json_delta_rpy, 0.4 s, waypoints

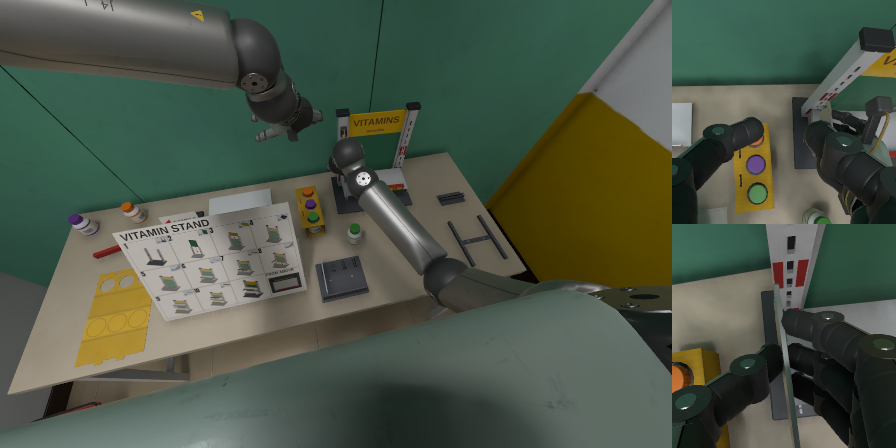R 710 -175 184, 61 -11 -78, -12 -99 4, 0, tips 0 -7 144, 23 7 146, 0 7 146, -23 7 146. L 663 -52 402, 68 -19 -70, -15 -98 12, 25, tips 0 22 145, 23 -102 129, 0 -20 147, -23 -102 129. Base. Camera 124 -17 786, 52 -12 -84, -23 -97 0

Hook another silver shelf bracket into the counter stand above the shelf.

{"right": {"position": {"x": 13.8, "y": -11.4, "z": -6.0}, "rotation": {"roll": -3.1, "pitch": 3.2, "yaw": -1.9}, "thumb": {"thumb_x": 0.0, "thumb_y": 24.3, "thumb_z": -14.2}, "index": {"index_x": 0.0, "index_y": -14.3, "index_z": -6.4}, "middle": {"middle_x": 0.0, "middle_y": -14.2, "middle_z": -7.1}, "ring": {"ring_x": 0.0, "ring_y": -13.1, "ring_z": -6.1}}, "left": {"position": {"x": 1.0, "y": 0.2, "z": -0.5}, "thumb": {"thumb_x": 0.0, "thumb_y": 0.1, "thumb_z": 0.3}, "index": {"index_x": 0.0, "index_y": -0.3, "index_z": 0.1}, "middle": {"middle_x": 0.0, "middle_y": 0.2, "middle_z": 0.0}, "ring": {"ring_x": 0.0, "ring_y": 1.0, "ring_z": 0.9}}, "base": {"forward": -0.2, "left": 0.3, "turn_left": 0.0}}
